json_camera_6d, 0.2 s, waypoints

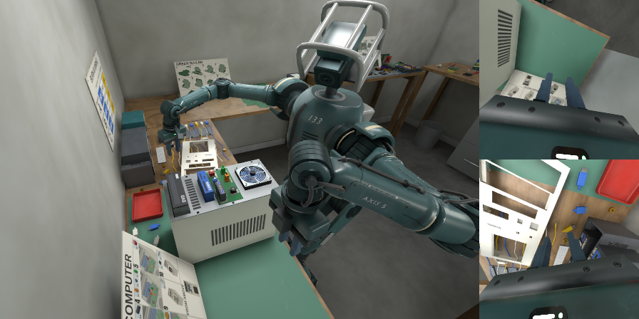R -296 -38 1053, -13 75 65, -67 42 -61, 33. L 104 174 490, -2 79 61, 49 54 -69, 27. Base. Camera 759, 2 -80 -60
{"right": {"position": [-0.296, -0.038, 1.053], "rotation": [0.729, 0.514, -0.452, -0.673, 0.416, -0.612], "gripper": 0.033}, "left": {"position": [0.104, 0.174, 0.490], "rotation": [0.874, -0.282, 0.395, 0.485, 0.538, -0.689], "gripper": 0.027}, "base": [0.000, 0.000, 0.000]}

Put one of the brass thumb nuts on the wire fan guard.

{"right": {"position": [-0.367, -0.040, 1.121], "rotation": [0.951, 0.306, -0.041, -0.219, 0.578, -0.786], "gripper": 0.033}, "left": {"position": [0.104, 0.174, 0.490], "rotation": [0.870, -0.284, 0.402, 0.492, 0.535, -0.687], "gripper": 0.027}, "base": [0.000, 0.001, -0.001]}
